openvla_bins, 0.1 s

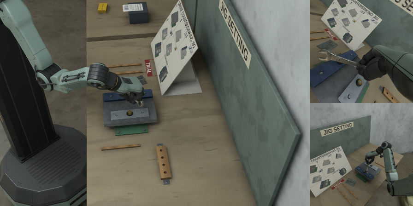R -101 -13 1604, 1 64 77, 90 -35 27, 0, tips 20 57 145, 30 64 149, 7 63 147, -14 52 67. Base. Camera 1223, 0 -72 -70

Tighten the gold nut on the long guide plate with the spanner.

119 126 134 128 135 137 0 128 128 128 128 128 128 128 128 128 128 128 128 128 128 128
